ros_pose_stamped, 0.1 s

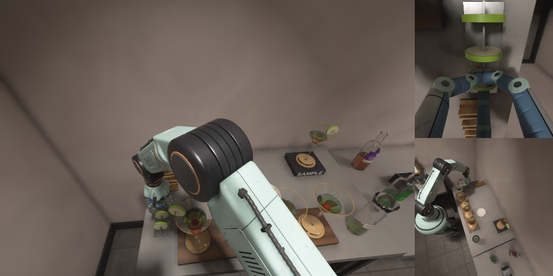R 456 356 61, 0 0 -100, 48 88 0, 4, tips 0 -9 146, 7 2 146, -12 7 147. Base. Camera 53 204 751, 75 -6 -66, -8 -100 0
pose: {position: {x: 0.4556, y: 0.3556, z: 0.0613}, orientation: {x: -0.248, y: -0.969, z: 0.001, w: 0.002}}
gripper: {position: 0.0041}
thumb: {thumb_x: 0.0000, thumb_y: -0.0094, thumb_z: 0.1459}
index: {index_x: 0.0066, index_y: 0.0022, index_z: 0.1460}
middle: {middle_x: -0.0121, middle_y: 0.0066, middle_z: 0.1471}
base: {forward: 0.0000, left: 0.0000, turn_left: 0.000}

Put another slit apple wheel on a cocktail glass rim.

pose: {position: {x: 0.4552, y: 0.3543, z: 0.0875}, orientation: {x: -0.250, y: -0.968, z: 0.002, w: 0.001}}
gripper: {position: 0.0000}
thumb: {thumb_x: 0.0000, thumb_y: -0.0049, thumb_z: 0.1439}
index: {index_x: -0.0005, index_y: -0.0001, index_z: 0.1422}
middle: {middle_x: -0.0023, middle_y: 0.0014, middle_z: 0.1424}
